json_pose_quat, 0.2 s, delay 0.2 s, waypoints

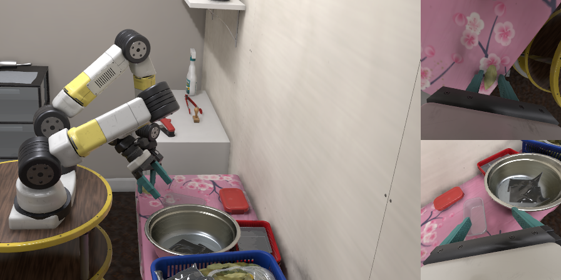R 470 76 140, 64 -30 -70, -42 -91 0, 110. L 426 303 12, 0 0 -100, -94 -34 0, 41. Camera 306 -1614 1063, 18 90 -39, 98 -16 7
{"right": {"position": [0.470, 0.076, 0.140], "rotation": [0.086, 0.901, -0.200, 0.376], "gripper": 0.110}, "left": {"position": [0.426, 0.303, 0.012], "rotation": [0.000, 0.820, -0.573, 0.000], "gripper": 0.041}}

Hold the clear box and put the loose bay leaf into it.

{"right": {"position": [0.471, 0.077, 0.140]}, "left": {"position": [0.425, 0.303, 0.009], "rotation": [0.004, 0.820, -0.572, -0.001], "gripper": 0.035}}
